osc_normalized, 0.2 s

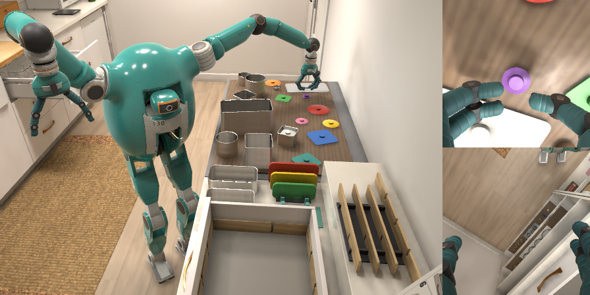R 385 -420 1239, 0 0 -100, 0 100 0, 126, tips 0 -75 146, 12 74 147, -12 74 147. L 140 795 915, -1 0 -100, -27 -96 0, 26, tips 0 22 129, 12 -21 131, -12 -21 131. Base. Camera 1371 -535 1731, -70 45 -55, 55 83 -3

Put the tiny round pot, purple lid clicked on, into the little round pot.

[0.000, 0.000, 0.000, 0.000, 0.000, 0.000, -1.00, 0.000, 0.000, 0.000, 0.000, 0.000, 0.000, 0.000, 0.000, 0.000, 0.009, 0.003, -0.130, 0.000, 0.000, 0.000, 0.59, 0.000, 0.000, 0.000, 0.000, 0.000, 0.000, 0.000, 0.000, 0.000, 0.000, 0.000, 0.000]
